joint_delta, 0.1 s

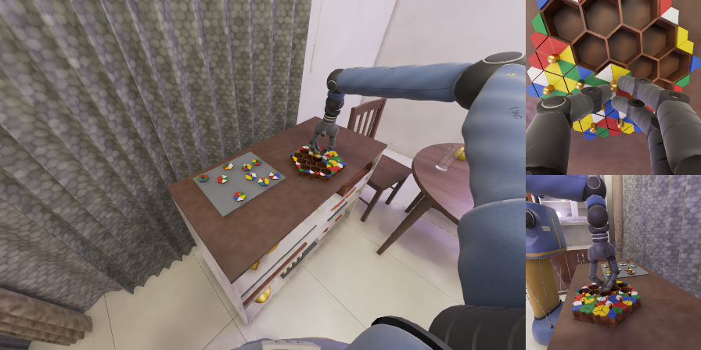R joints 105 45 -118 75 -74 16 72, 898 -469 89, 2 4 -100, 66 75 5, 1, tips 0 -13 175, 15 14 178, -15 8 176. Torso joints 659. Base. Head -10 42. Camera 139 -22 661, 73 -13 -67, -17 -98 0

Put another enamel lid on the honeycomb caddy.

R485488497487498494508499t500505498i500492497m500500500 B500500500
